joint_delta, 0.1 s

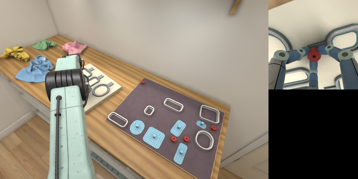R joints -51 69 46 -3 62 -70, 427 538 872, 0 1 -100, -53 85 1, 21, tips 0 -17 146, 17 9 146, -16 10 146. Torso joints 318. Base. Camera 81 -34 1551, 60 34 -72, 53 -84 4

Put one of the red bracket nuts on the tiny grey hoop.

R500501501499499791485t500511495i485494493m517489490 B500500500
